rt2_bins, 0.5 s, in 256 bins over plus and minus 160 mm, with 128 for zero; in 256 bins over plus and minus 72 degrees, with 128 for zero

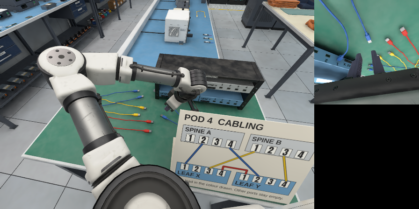R 630 -141 98, 33 26 -91, -62 78 -1, 24. Base. Head -10 50. Camera 246 -14 591, 63 -11 -77, -18 -98 0

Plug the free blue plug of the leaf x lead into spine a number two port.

0 126 133 108 128 128 139 200 128 128 128 128 128
